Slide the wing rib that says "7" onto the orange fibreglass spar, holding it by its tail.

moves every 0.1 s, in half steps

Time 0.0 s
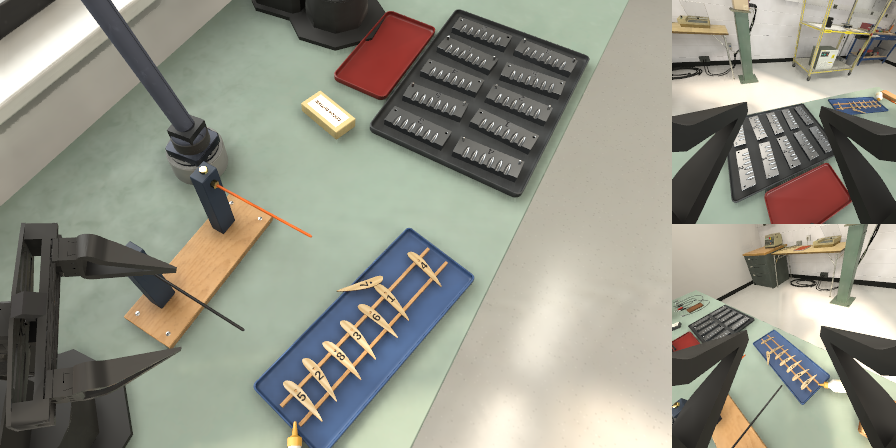C559 R467597287593532520516513402066 L550598469550535421416497446066

R500492500501500497460 L500494500499500498500
R510488505501500502460
R524482516500498507460
R546480526500496519465
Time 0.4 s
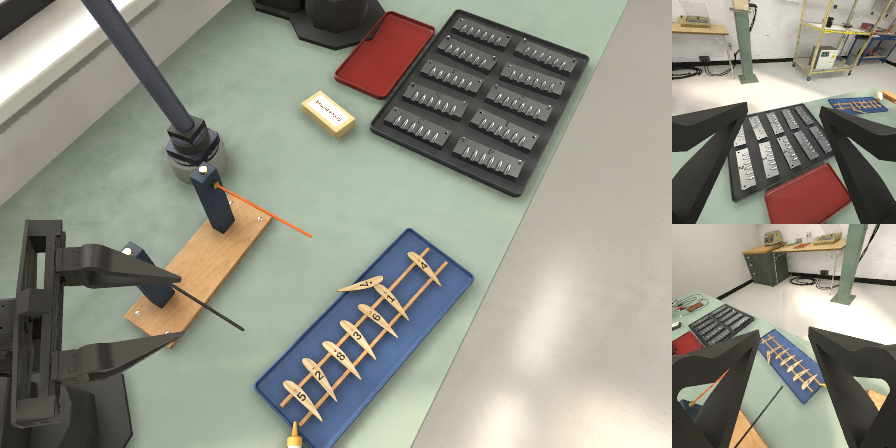C559 R469597288592534520516514402040 L550598469550535421416497446066

R567484537495494531500
R580496543493494539500
R584508550491494547500
R582520551489494551500
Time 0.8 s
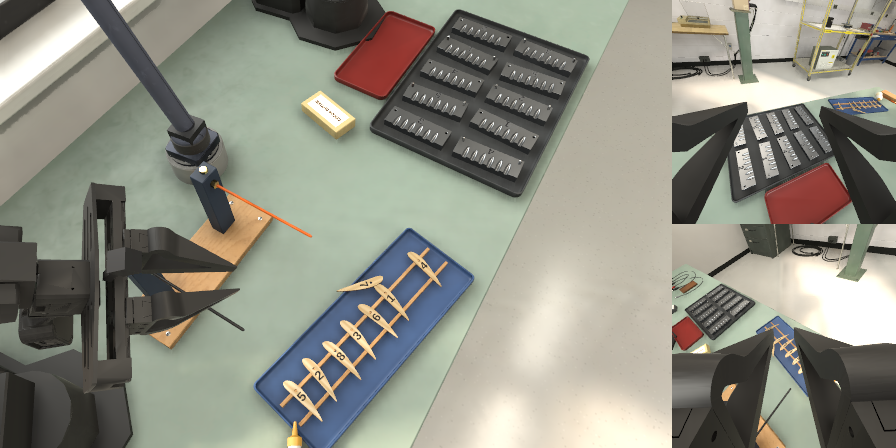C559 R480598294581554521516514402019 L550598469550535421416497446066

R578530551488494554500
R572540550487494555500
R568546550486496558500
R562550551484496559500
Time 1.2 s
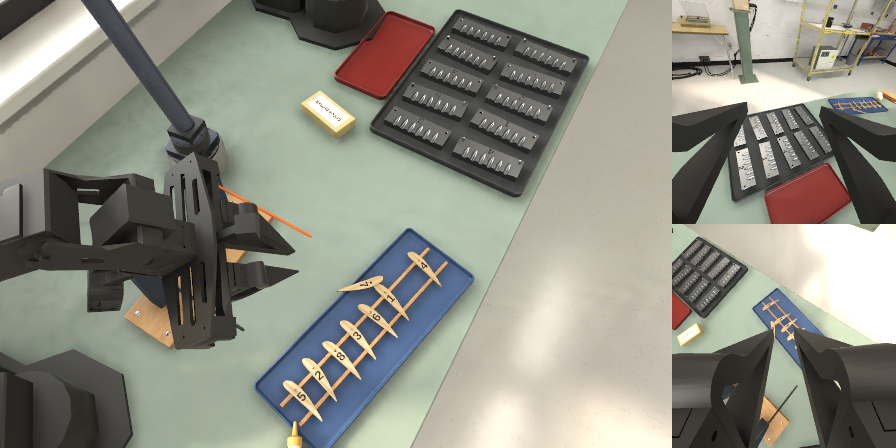C559 R491605302560578518515511402019 L550598469550535421416497446066

R556554553485496560500
R548556553484494561500
R541560552484494561500
R536562551482494560500
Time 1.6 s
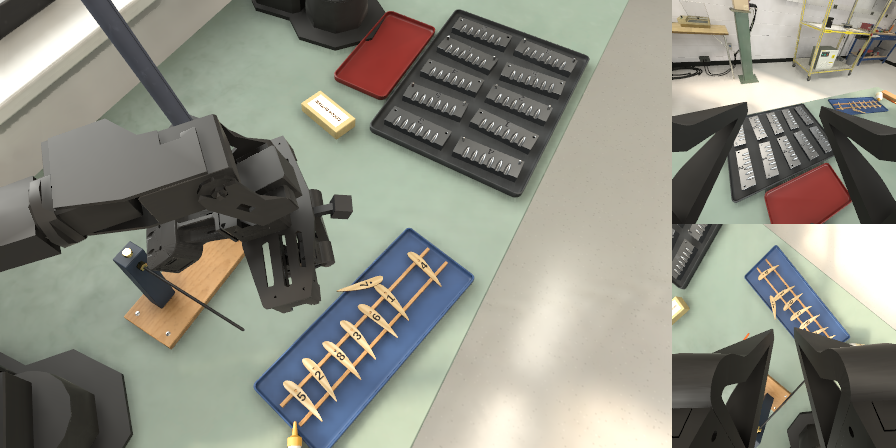C559 R497614308533594512515508401019 L550598469550535421416497446066

R531564551481494558500
R528568551481494558500
R524574551480494556500
R521582550481494554500
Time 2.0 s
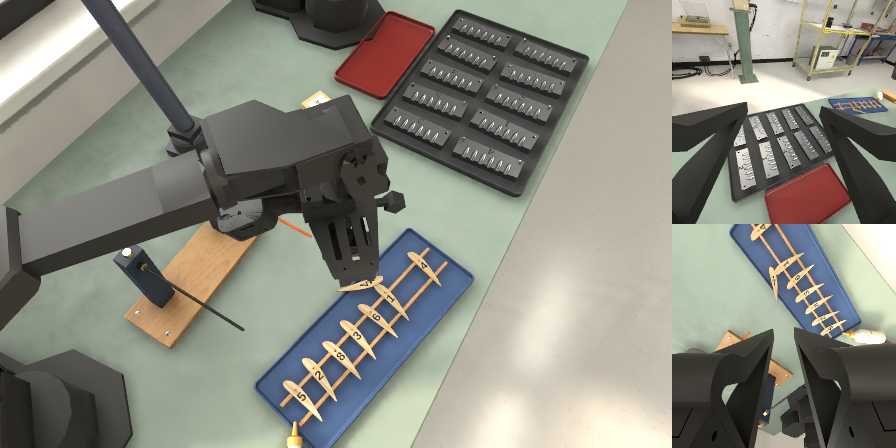C559 R502628316497600501516501401019 L550598469550535421416497446066

R518592550480494552500
R516606549482492548500
R513620548483492545500
R511624545486492539500
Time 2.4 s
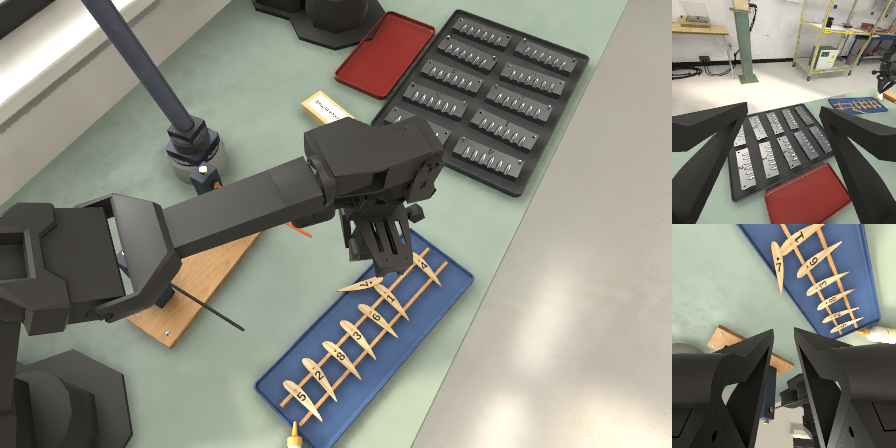C559 R504646323471595490520496402019 L550598469550535421416497446066

R511620540491492527500
R510598532495494515500
R510572524
R510542517500496500500
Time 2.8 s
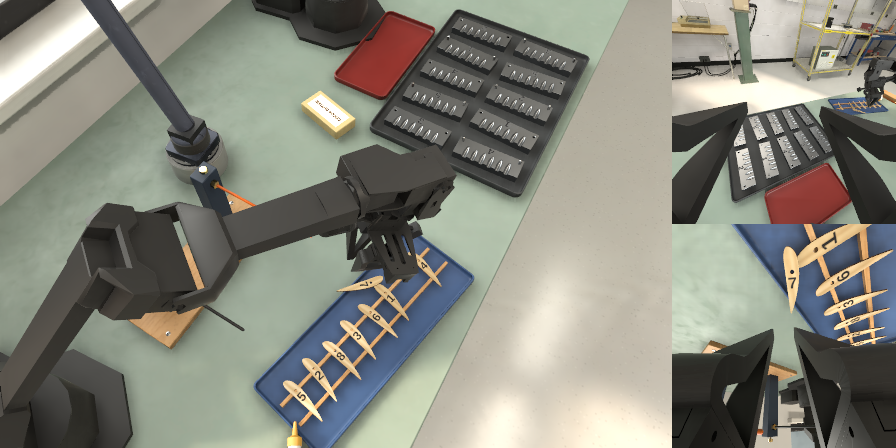C559 R505662327461591485523494403019 L550598469550535421416497446066

hold
hold
R507492508
R507490508502500496495
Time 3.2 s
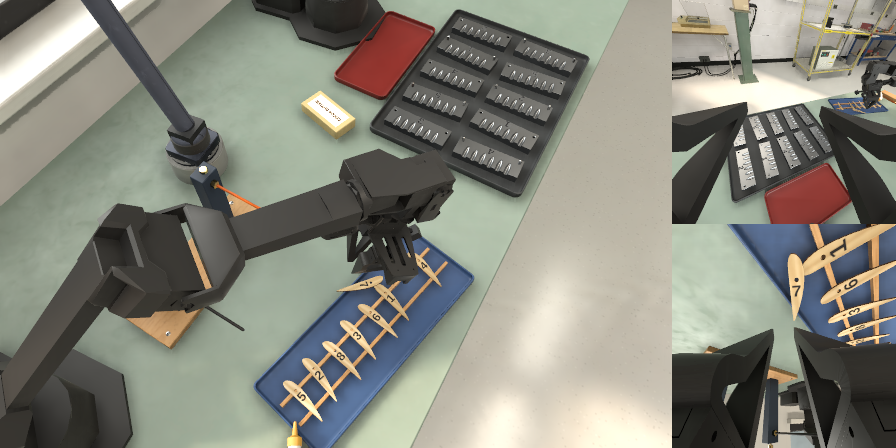C559 R505665327460590484524493403019 L550598469550535421416497446066

R500484500503502493500
R492474491504506491500
R481474484500516488500
R476470480500526484500
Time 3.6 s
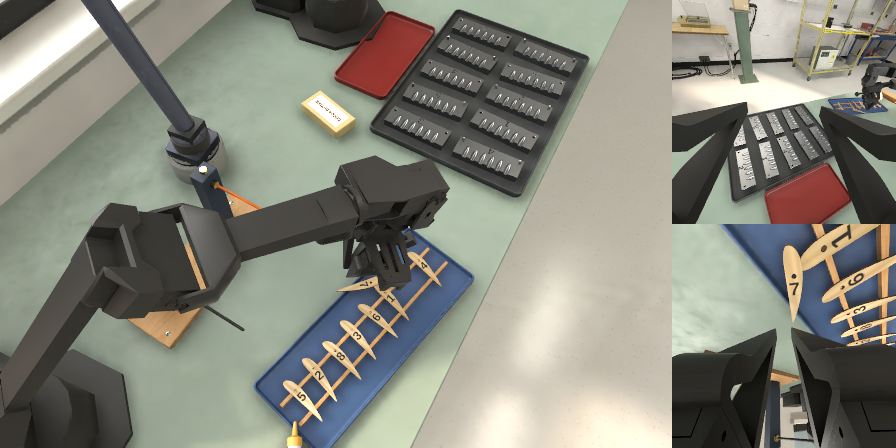C559 R504667326459590484522492403014 L550598469550535421416497446066

R480478482497534480500
R483494484497538480500
R489512486496530486500
R493528488497518495500
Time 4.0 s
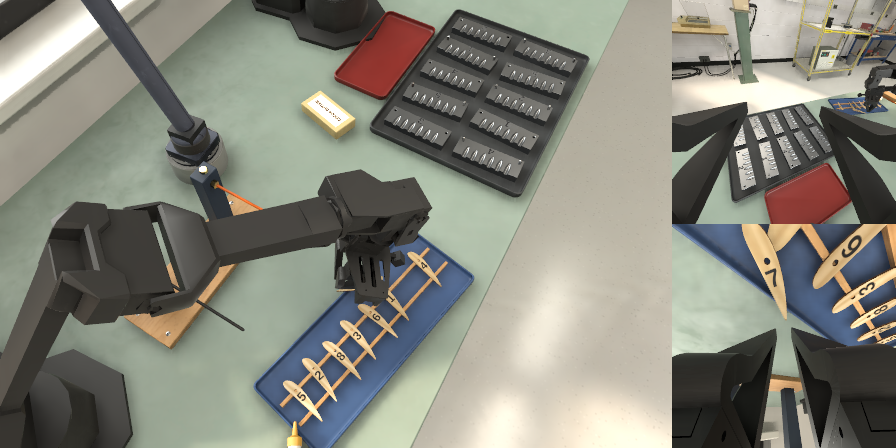C559 R500672323462591487502487401014 L550598469550535421416497446066

R497526490
R501520495
R501514497
R501508497
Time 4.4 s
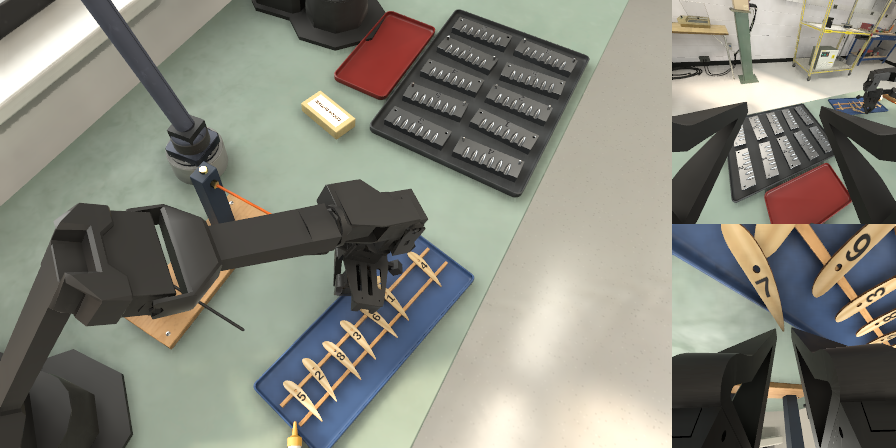C559 R499675322462592487500486401014 L550598469550535421416497446066

R501502497500500500500
hold
hold
R502496503
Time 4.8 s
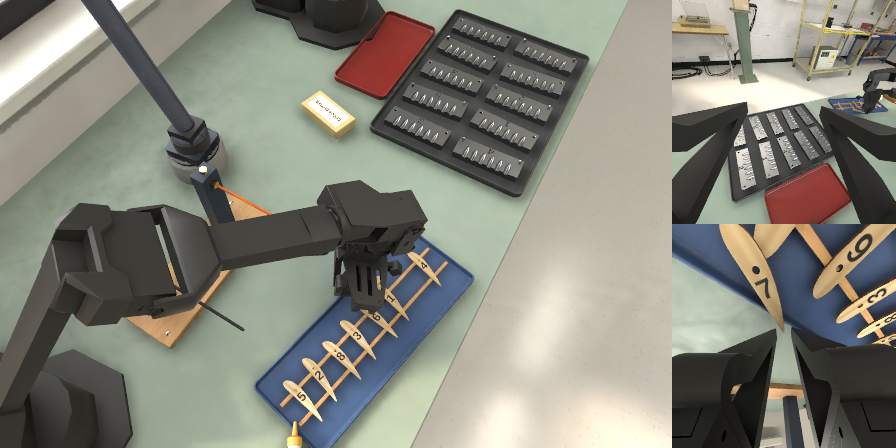C559 R499675322462592487500487401013 L550598469550535421416497446066

R503494512500502500500
R503494520
R504494526502504499500
R503496531
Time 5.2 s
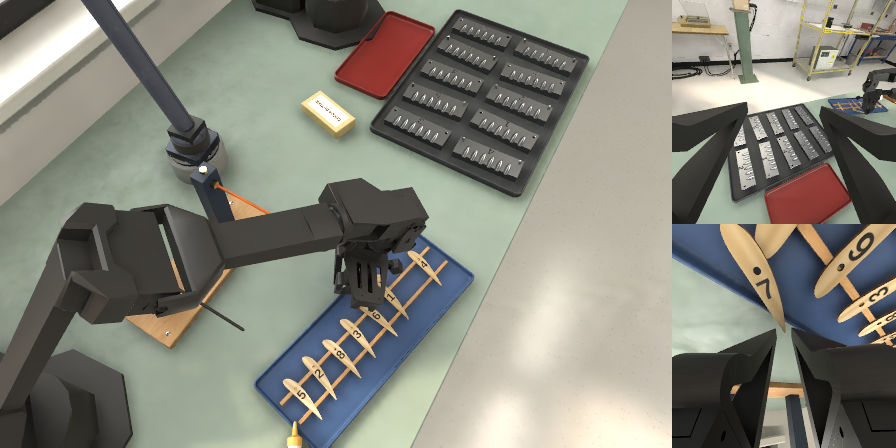C559 R499675323461591487499486401014 L550598469550535421416497446066

R503496531503504498500
R502498529
R500498528503504498500
hold
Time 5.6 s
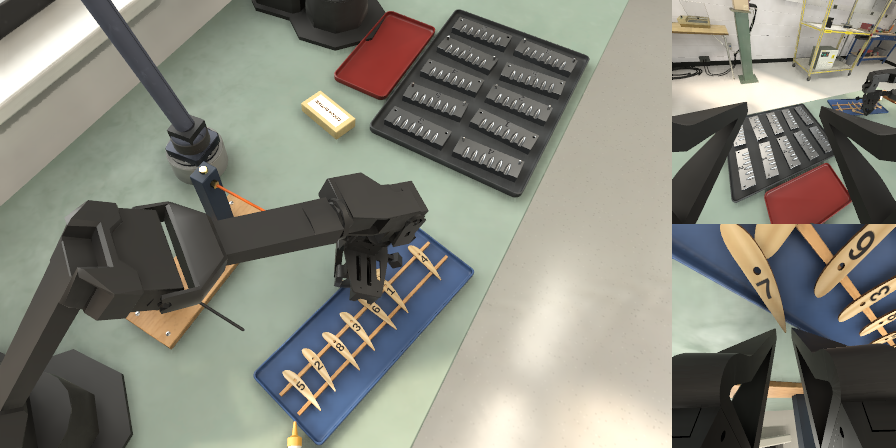C559 R499675326462592489496486401014 L550598469550535421416497446066

hold
hold
R506492510
hold
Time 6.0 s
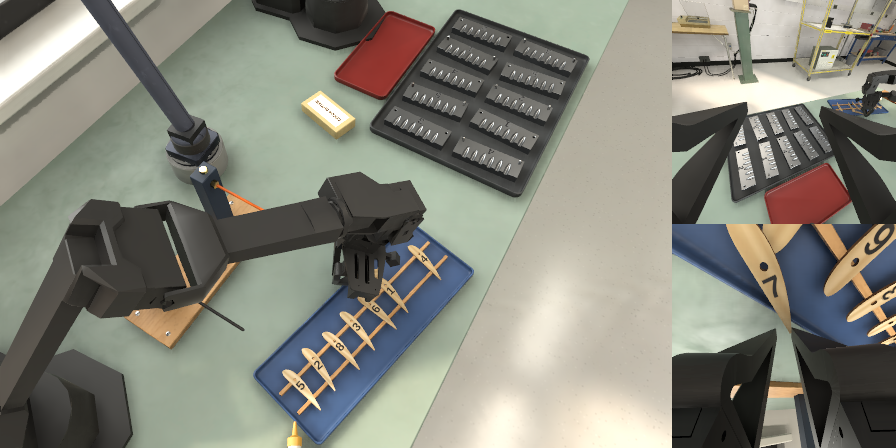C559 R499676327461591489496486401014 L550598469550535421416497446066

R507490512
R508490516
R508490521
R508490525
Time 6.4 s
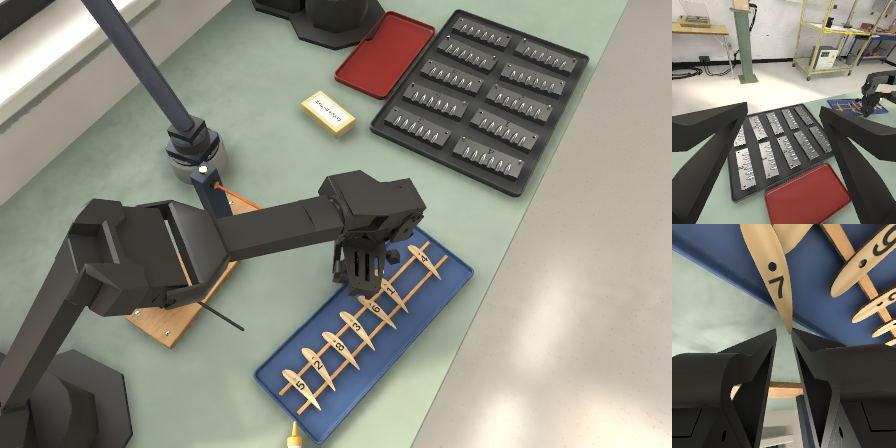C559 R499677328461591489496486401014 L550598469550535421416497446066

R507490526
R506488525
hold
R506488513
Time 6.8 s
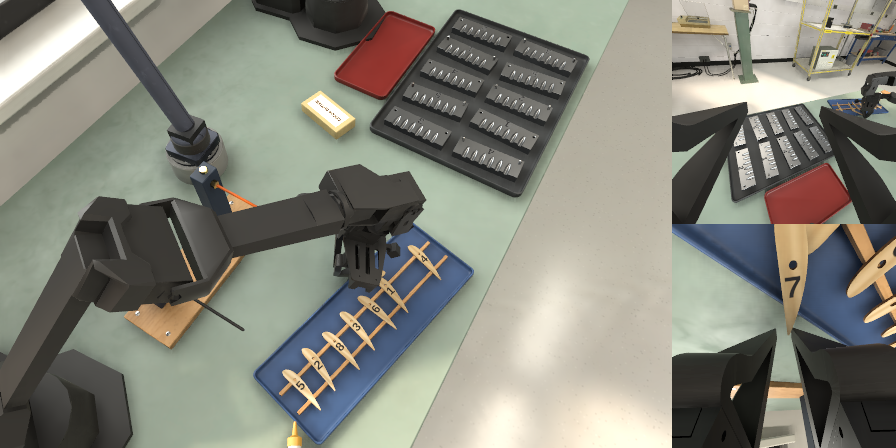C559 R499677331461592489496486401014 L550598469550535421416497446066

hold
hold
hold
hold
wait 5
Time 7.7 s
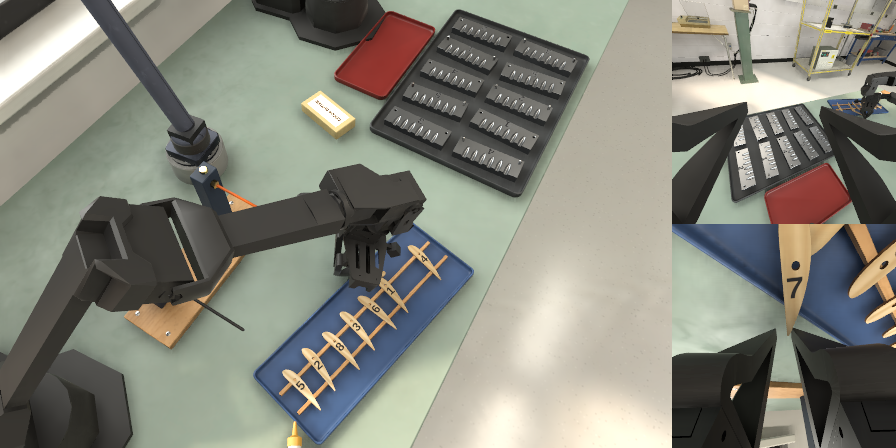C559 R499677331461591489496486401014 L550598469550535421416497446066

hold
hold
hold
R509470504505506492500
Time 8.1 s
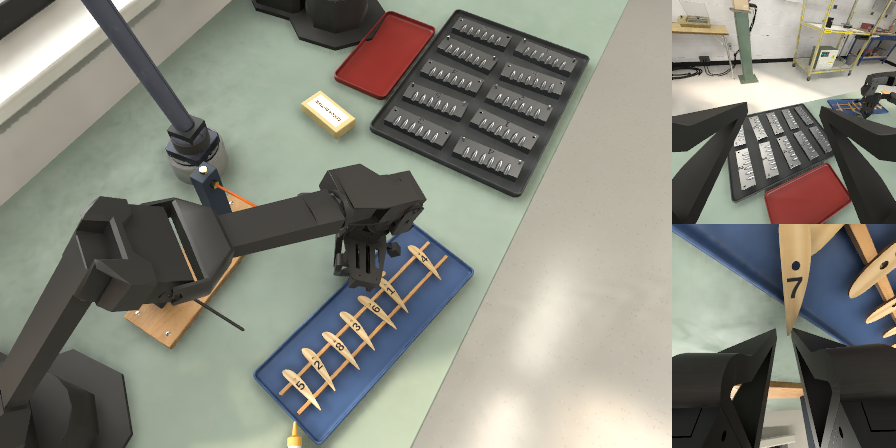C559 R499677331461592489496487401014 L550598469550535421416497446066

R513460499507510489500
R517470497508516490500
R520480495508518493500
R520480497507516496500
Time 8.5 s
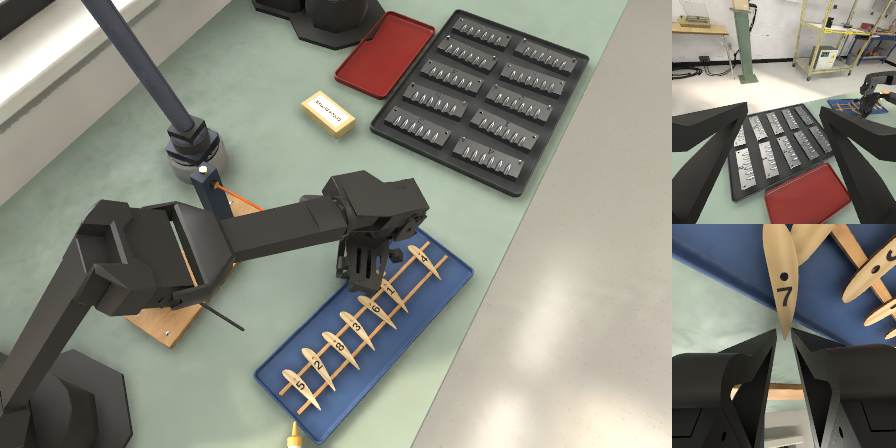C559 R500678330461592493489488401014 L550598469550535421416497446066

R516478500
hold
R511480503502504496500
R509480504
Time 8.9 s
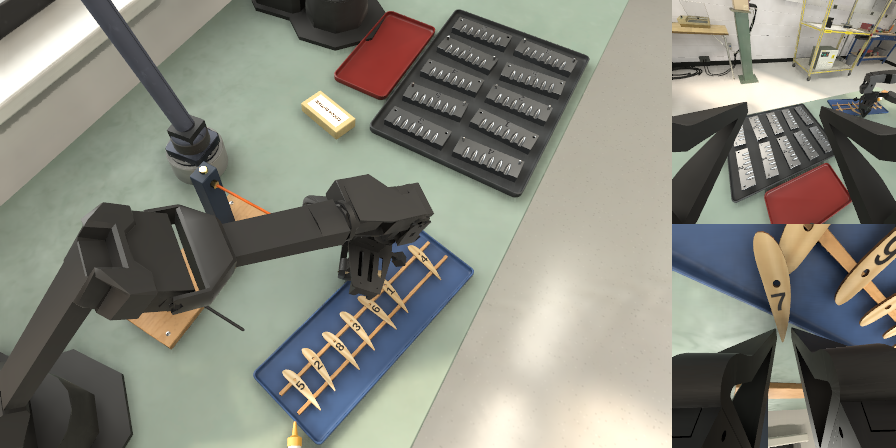C559 R501677330461592495486488402014 L550598469550535421416497446066

hold
R509482504502502496497
hold
hold
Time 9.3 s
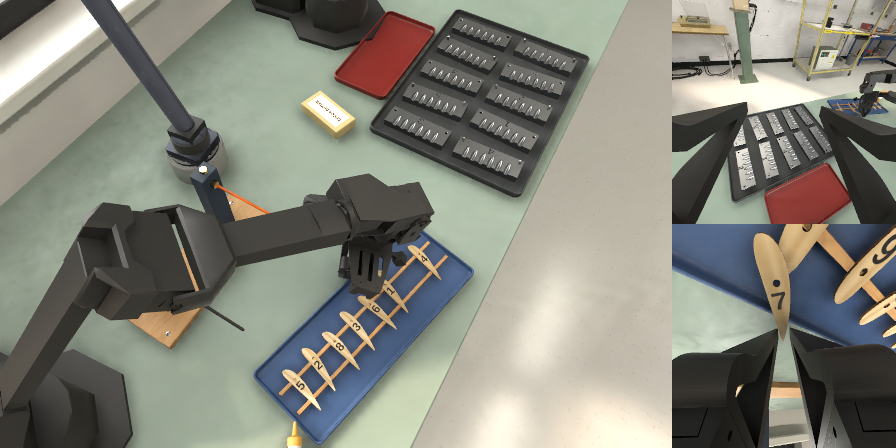C559 R501677330461592495485488402011 L550598469550535421416497446066

R508484502502500496497
hold
R508484502502500496497
hold
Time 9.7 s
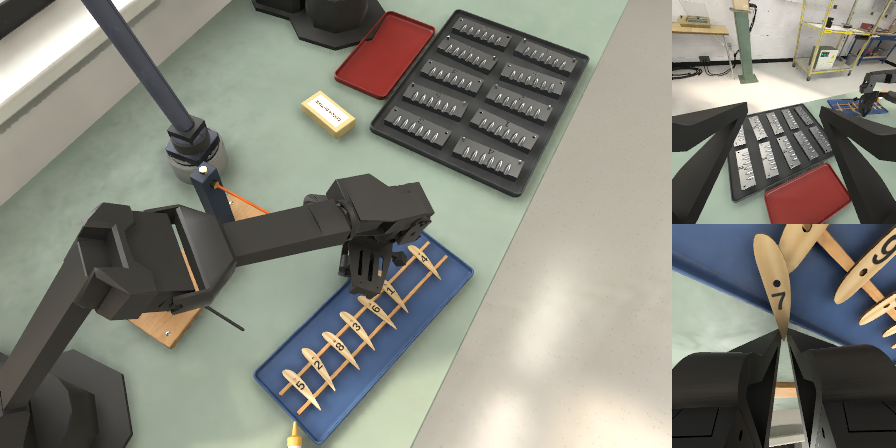C559 R501677330461592495485488402005 L550598469550535421416497446066

hold
R507484503502500496507
hold
hold
R507484503502500496507
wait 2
R509456504503502493490
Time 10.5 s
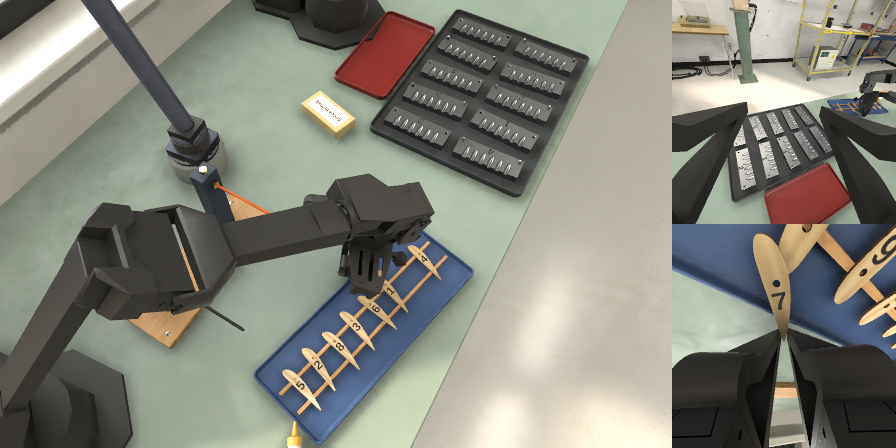C559 R501677330461592495485488402005 L550598469550535421416497446066

R509430504504506491500
R512416504500518493500
R515408505499534494500
R512422504490550499500
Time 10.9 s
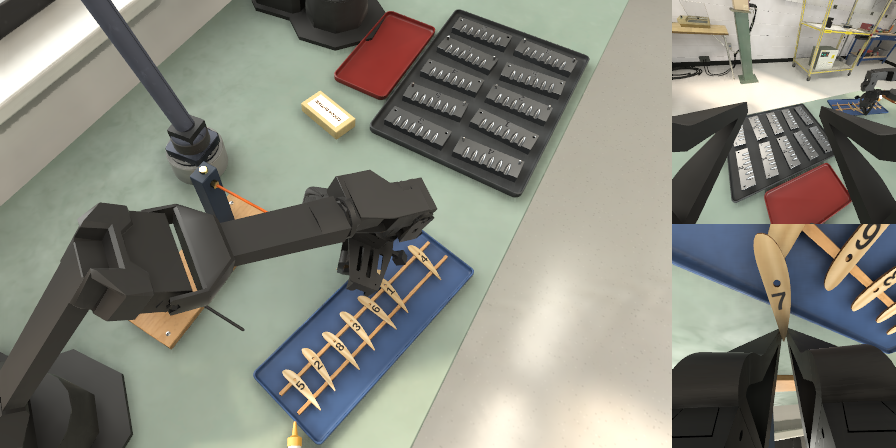C559 R501674330459591495480486403005 L550598469550535421416497446066

R508444502484562505500
R508450502482568509500
R511454503482570509500
R510458501481570511500
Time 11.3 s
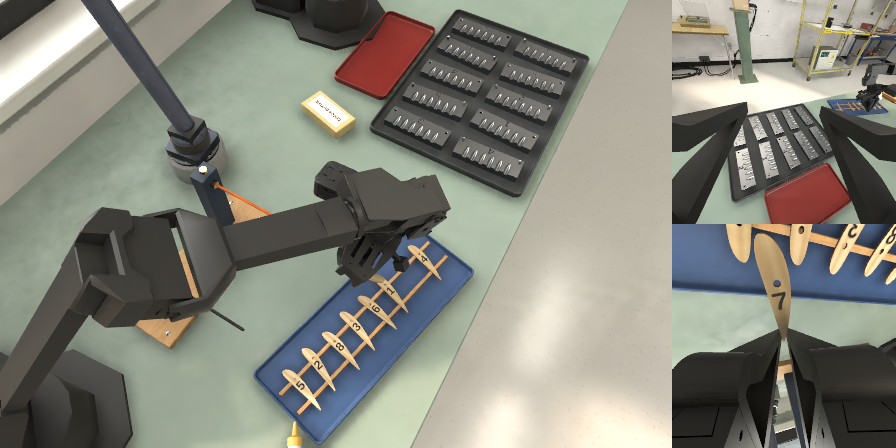C559 R501667330455589500451475417005 L550598469550535421416497446066

R510462501479570512500
R510462501478568513500
R511464503476568515500
R510466501477568516500
